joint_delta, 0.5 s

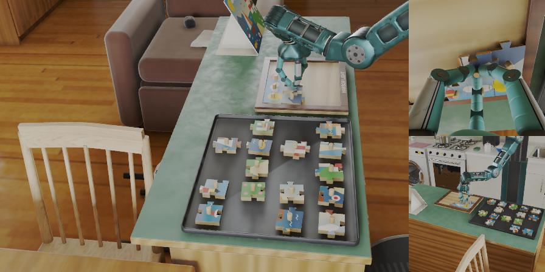R joints 40 37 66 -41 -106 -90, 406 -362 48, 0 0 -100, 77 64 0, 7, tips 0 -12 152, 10 6 151, -10 6 151. Torso joints 674. Base. Camera 618 1096 879, 5 -82 -57, -100 0 -7

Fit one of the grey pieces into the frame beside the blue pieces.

R499500478504516515493t500508496i490495495m508495496 B500500500
